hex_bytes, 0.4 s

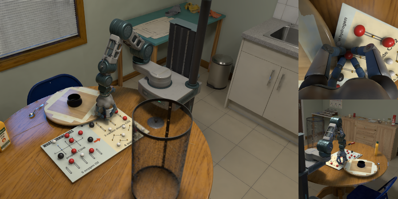R -211 1099 1268, -1 100 -1, 34 0 -94, 27, tips 0 -22 156, 24 0 156, 0 24 157, -22 0 156. Base. Camera 1135, 3 60 80, 100 -5 0

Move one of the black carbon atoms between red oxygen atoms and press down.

7C88306B7800800800D268007E580E81480080780080B80D7E880080D800800800
